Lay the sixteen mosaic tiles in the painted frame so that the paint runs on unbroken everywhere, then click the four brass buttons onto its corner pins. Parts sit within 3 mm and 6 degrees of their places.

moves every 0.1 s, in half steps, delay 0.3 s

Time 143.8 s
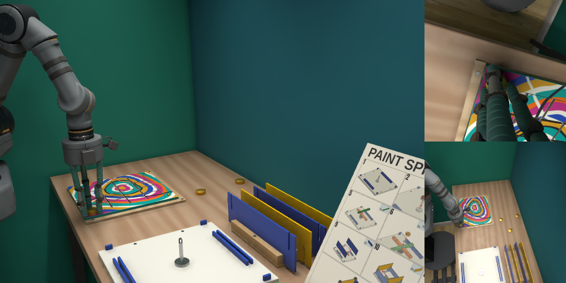C516 R414628534500600500400500505030e381505540

hold
R500500500
hold
hold
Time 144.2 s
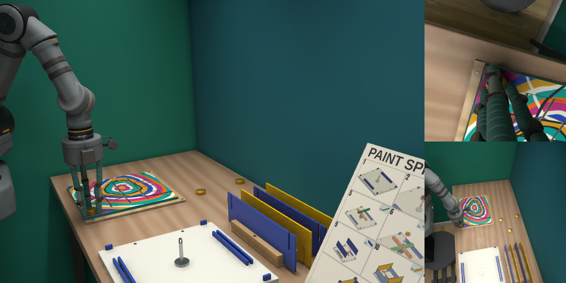C516 R414628534500600500400500505030e381505540

hold
R500500500
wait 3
R500500500500500500516
hold
hold
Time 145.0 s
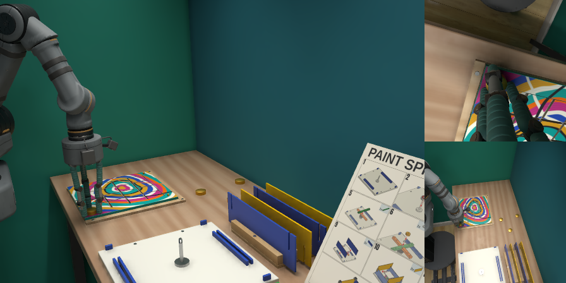C516 R414628534500600500400500505030e381505540

hold
hold
hold
hold
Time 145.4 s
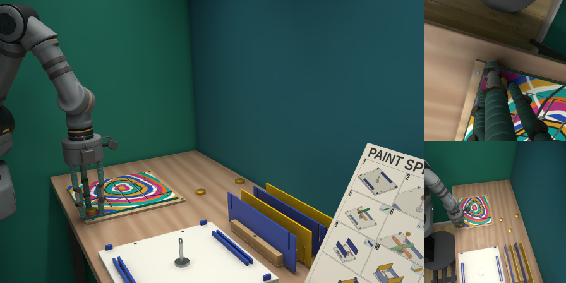C516 R414628534500600500400500505046e381505540

hold
R500492500
R500482500
R508474500500498500500
R518474503500496500500
R543472509500494500500
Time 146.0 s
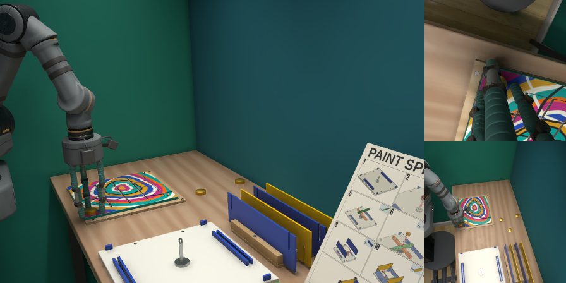C516 R414627534500600500400500505046e380504540

R571470513500490500500
R595478518500486500500
R608488522501482498500
R614492523502482499500
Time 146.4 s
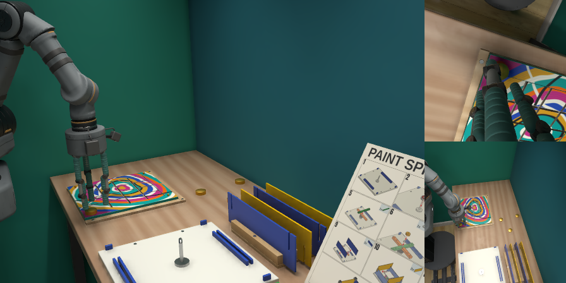C516 R419621535500600500400501502046e380503541

R614494523502482499500
R616498524501482498500
R616500524501482496500
R616504524503482497500
